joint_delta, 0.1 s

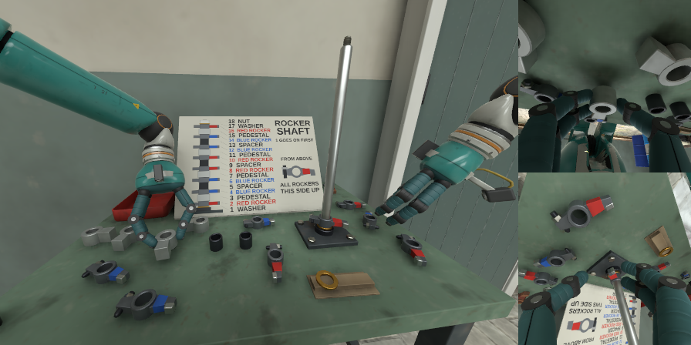R joints -48 123 44 110 -47 25 51, 465 -293 86, 26 48 -84, -73 67 15, 43, tips 0 -30 146, 12 30 147, -12 29 146. L joints 111 47 -107 68 -46 79 -39, 494 141 38, -50 -18 -85, 34 -94 0, 28, tips 0 22 146, 12 -23 146, -12 -23 147. Torso joints 382. Base. Head -6 17. Camera 188 -9 252, 95 -10 -29, -10 -99 0

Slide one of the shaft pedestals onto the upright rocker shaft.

R499500500500501499499501t500500500i500500500m500500500 L542526493536525505537485t500488497i500508498m500510498
